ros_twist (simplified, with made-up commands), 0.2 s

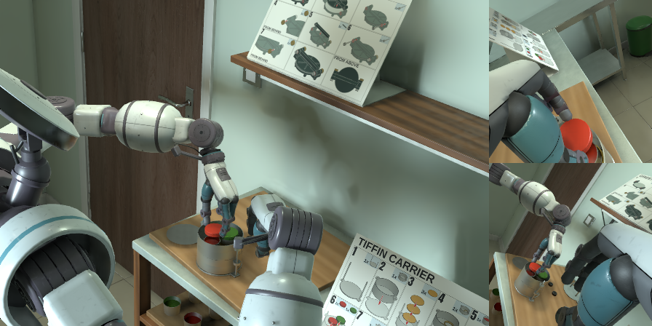R 494 -290 1224, 22 36 -91, 47 77 43, 33, tips 22 31 153, 34 84 154, 9 85 154. L 655 59 1013, -14 -3 -99, -3 100 -2, 30, tips 22 -22 153, 22 -91 155, 9 -54 83. Base. Camera -379 -1217 2075, 58 66 -47, 77 -63 7

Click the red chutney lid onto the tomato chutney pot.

right_twist: {linear: {x: 0.000, y: 0.000, z: 0.000}, angular: {x: 0.00, y: 0.00, z: 0.00}}
right_gripper: {position: 0.033}
right_thumb: {thumb_x: 0.000, thumb_y: 0.000, thumb_z: 0.000}
right_index: {index_x: 0.000, index_y: 0.000, index_z: 0.000}
right_middle: {middle_x: 0.000, middle_y: 0.000, middle_z: 0.000}
left_twist: {linear: {x: 0.004, y: 0.043, z: -0.091}, angular: {x: 0.03, y: -0.01, z: -0.05}}
left_gripper: {position: 0.015}
left_thumb: {thumb_x: 0.000, thumb_y: 0.000, thumb_z: 0.000}
left_index: {index_x: 0.000, index_y: 0.000, index_z: 0.000}
left_middle: {middle_x: 0.000, middle_y: 0.000, middle_z: 0.000}
cmd_vel: {linear: {x: 0.000, y: 0.000}, angular: {z: 0.00}}
